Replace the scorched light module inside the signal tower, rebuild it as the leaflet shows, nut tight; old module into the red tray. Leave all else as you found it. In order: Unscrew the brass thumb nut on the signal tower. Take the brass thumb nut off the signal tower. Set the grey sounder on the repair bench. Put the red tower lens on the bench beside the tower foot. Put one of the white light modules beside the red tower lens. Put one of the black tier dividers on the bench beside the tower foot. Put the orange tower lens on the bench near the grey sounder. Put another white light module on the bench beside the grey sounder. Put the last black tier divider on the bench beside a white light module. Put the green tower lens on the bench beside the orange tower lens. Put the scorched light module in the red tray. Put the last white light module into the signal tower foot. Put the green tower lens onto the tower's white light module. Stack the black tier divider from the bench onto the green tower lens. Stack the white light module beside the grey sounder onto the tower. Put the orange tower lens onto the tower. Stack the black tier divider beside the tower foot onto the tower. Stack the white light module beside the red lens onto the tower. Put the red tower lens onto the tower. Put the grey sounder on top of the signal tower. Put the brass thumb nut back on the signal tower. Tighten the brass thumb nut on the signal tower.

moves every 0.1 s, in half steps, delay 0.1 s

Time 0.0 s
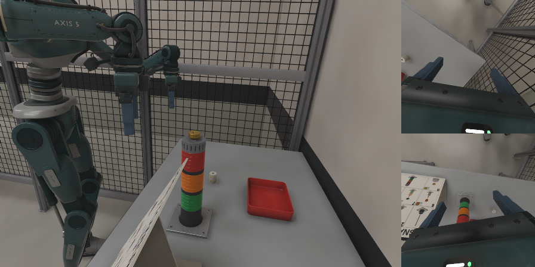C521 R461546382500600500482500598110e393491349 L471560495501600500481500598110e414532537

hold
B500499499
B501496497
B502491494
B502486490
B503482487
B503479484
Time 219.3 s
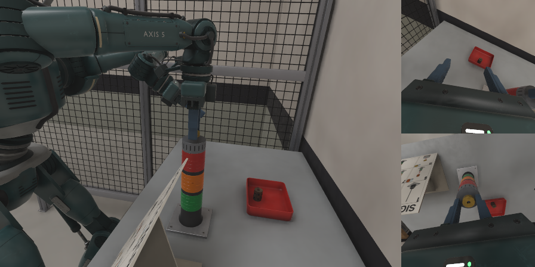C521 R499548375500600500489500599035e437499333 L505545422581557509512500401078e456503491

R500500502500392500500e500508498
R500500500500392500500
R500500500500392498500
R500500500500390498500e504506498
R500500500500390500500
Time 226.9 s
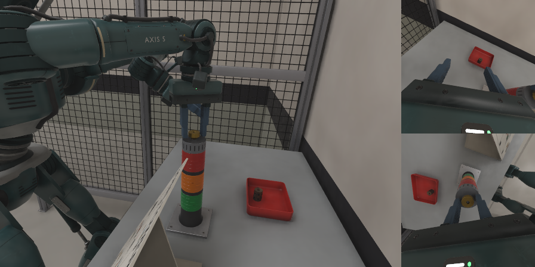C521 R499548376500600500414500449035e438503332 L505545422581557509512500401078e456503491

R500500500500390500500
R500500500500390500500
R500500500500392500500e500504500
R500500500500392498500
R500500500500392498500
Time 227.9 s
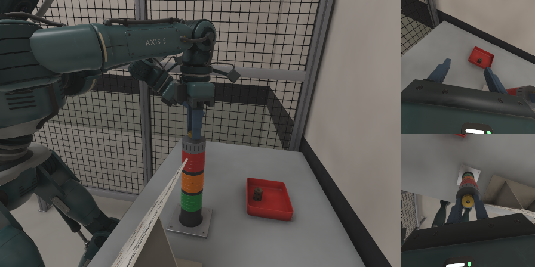C521 R499548376500600500515500401026e439506332 L505545422581557509512500401078e456503491

R500500500500610500500
R500500498500610500500
R500500498500610500500e500492502
R500500498500608500500
R500500498500608500500
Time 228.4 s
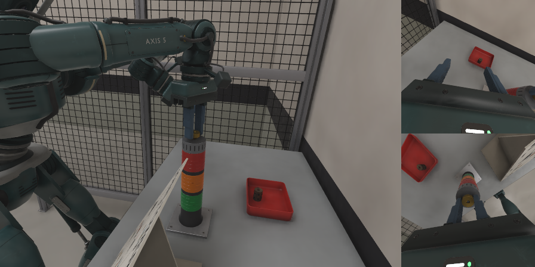C521 R499548376500600500425500434026e438504332 L505545422581557509512500401078e456503491

R500500498500610500500e498490502
R500500498500610500500
R500500496500608500500
R500500496500610500500e498492500
R498500496500610500500
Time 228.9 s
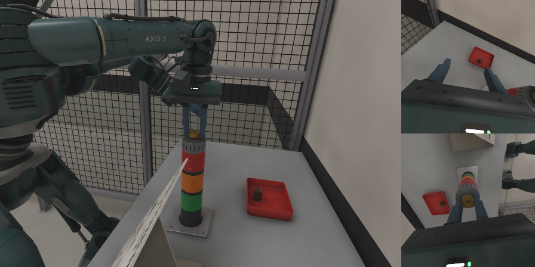C521 R499548376500600500404500527026e438502333 L505545422581557509512500401078e456503491

R498500496500608500500
R498500496500608500500e496488500
R498500498500610500500
R498500498500610500500
R498500498500608500500
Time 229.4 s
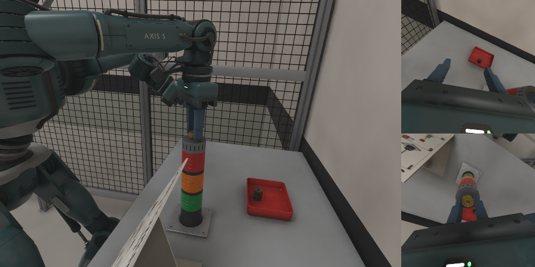C521 R499548376500600500471500596026e437500333 L505545422581557509512500401078e456503491

R498500498500608500500e496488500
R498500498500610500500
R498500498502608500500
R498500498502608500500e496488502
R498500498502610500500
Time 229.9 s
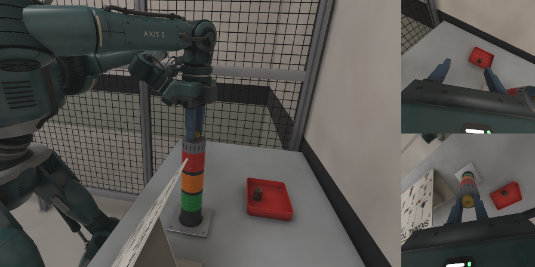C521 R499548376500600500565500576026e437497334 L505545422581557509512500401078e456503491

R498500498500608500500
R498500498500608500500e496488502
R498500498500608500500
R498500498500610500500e496486504
R500500498500610500500
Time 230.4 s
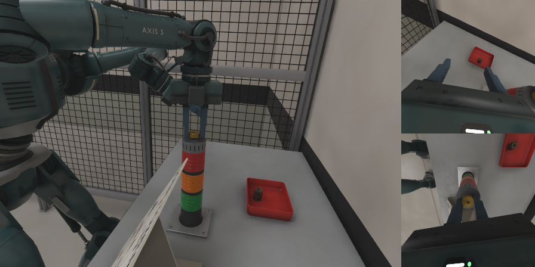C521 R499548376500600500599500487026e436494335 L505545422581557509512500401078e456503491

R500500498500600500500
R500500498500564500500e496490504
hold
R500500498500504500500
hold
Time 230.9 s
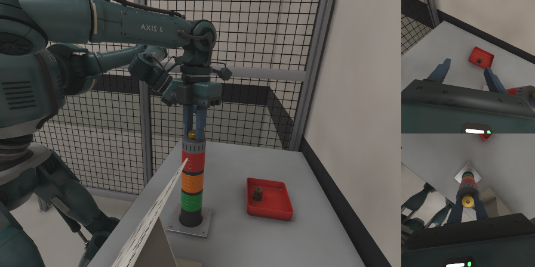C521 R499548376500600499575500434026e435493336 L505545422581557509512500401078e456503491

R500500498500494500510
R500500498500456500509
R500500500500414500500
R500500502500394500500e504510496
R500502502500392500500
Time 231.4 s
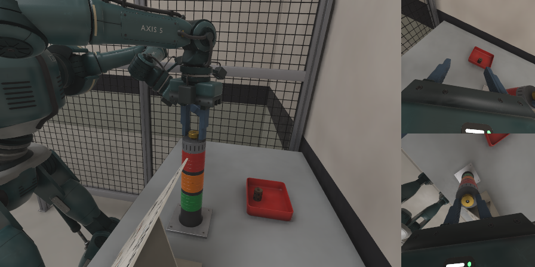C521 R499548375500600499595500470035e436494334 L505545422581557509512500401078e456503491

R500500500500392500500
R500500500500392500500e504510496
R500500500500392500500
R500500500500390500500
R500500500500392500500e502508498
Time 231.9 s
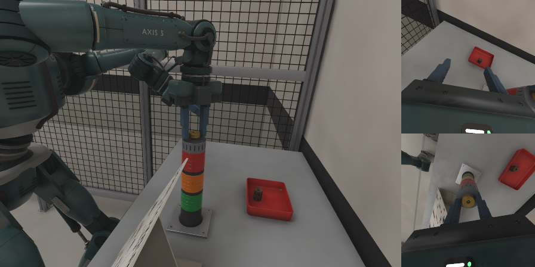C521 R499548376500600500577500563035e437498333 L505545422581557509512500401078e456503491

R500500500500392500500
R500500502500392500500
R500502500500390500500e504506500
R500500500498392500500
R500498500498392500500
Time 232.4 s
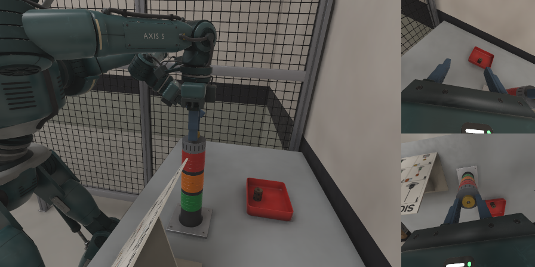C521 R499548375500600500488500599035e437499333 L505545422581557509512500401078e456503491

R500500502500392500500
R500502500500392500500e502506498
R500500500500392500500
R500500500500392500500
R500500500500392500500e500506498
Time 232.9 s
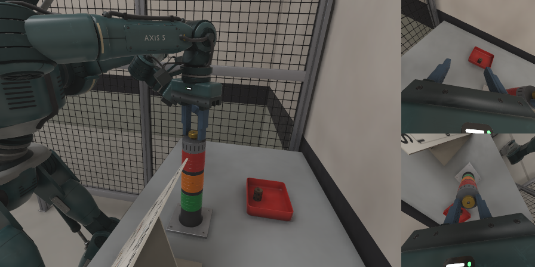C521 R499548376500600500410500544035e438502332 L505545422581557509512500401078e456503491

R500500500500392500500
R500498500500392500500
R500502500500392500500e502504500
R500502500500392498500
R500500500500392498500
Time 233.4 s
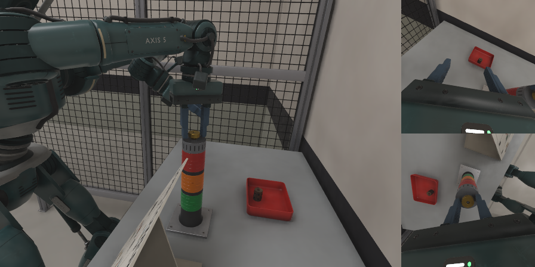C521 R499548375499600500414499449035e438504332 L505545422581557509512500401078e456503491

R500500500500392500500
R500500500500392500500e502502502
R500500500500392500500
R500498500500392500500
R500500500500392500500e500502500
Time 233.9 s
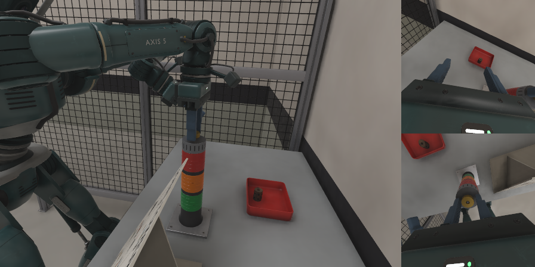C521 R499548375499600500496500400035e439506332 L505545422581557509512500401078e456503491

R500500502500406498465
R500500500500480498500
R500500500500560500500
R500502500500600502500
R500500500500608500500e498494500
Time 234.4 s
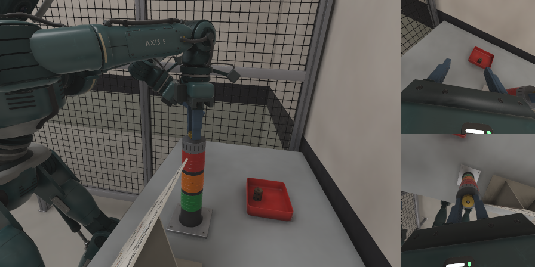C521 R499548376500600500514500401026e439506332 L505545422581557509512500401078e456503491

R500502500500610500500
R500502498500610500500e498490500
R500502498500610500500
R500502498500610500500
R500502498500608500500e498494500
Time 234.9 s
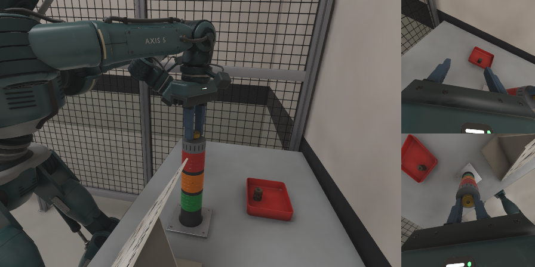C521 R499548376500600500424500435026e438504332 L505545422581557509512500401078e456503491

R500502498500608500500
R500502498500608500500
R500502498500608500500e498490502
R500502498502608500500
R498500498500610500500
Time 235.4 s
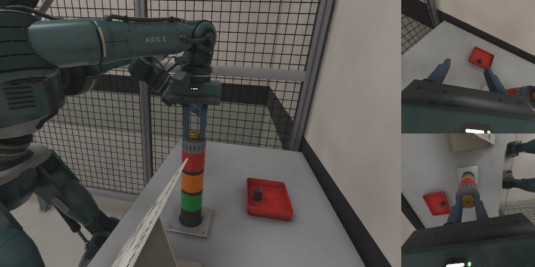C521 R499548376500600500404500528026e438502332 L505545422581557509512500401078e456503491

R498500498500610500500e498492500
R498502498500608502500
R498502498500608502500
R498502498500608502500e498488504
R498500498500608502500
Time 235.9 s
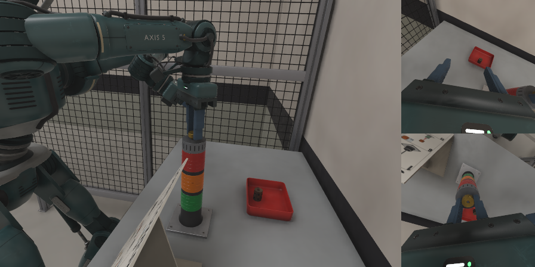C521 R499548376500600500472500596026e437500333 L505545422581557509512500401078e456503491

R498500498500610500500
R498500498500610500500e496490500
R498500498500610500500
R498500498500608502500
R500500498500610502500e496488506
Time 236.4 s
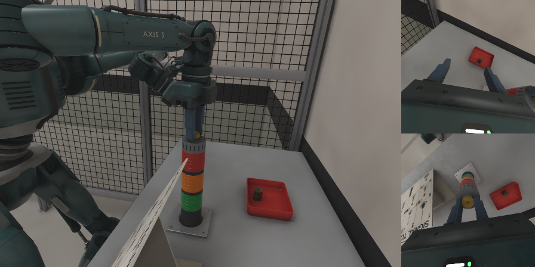C521 R499548376500600500565500576026e437498333 L505545422581557509512500401078e456503491

R500500498500612500500
R500500498500610500500
R500500498500610500500e496488504
R500500498500610500500
R500500498500610500500
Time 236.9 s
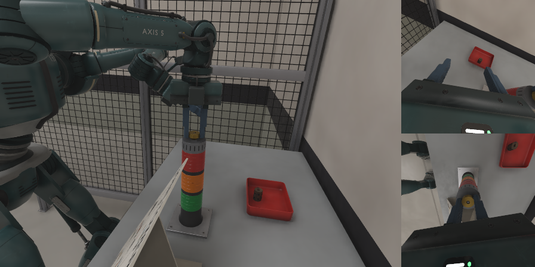C521 R499548376500600500599500487026e436495334 L505545422581557509512500401078e456503491

R500500498500604500500e496486506
R500500498500566500500
R500500498500528500500
hold
hold
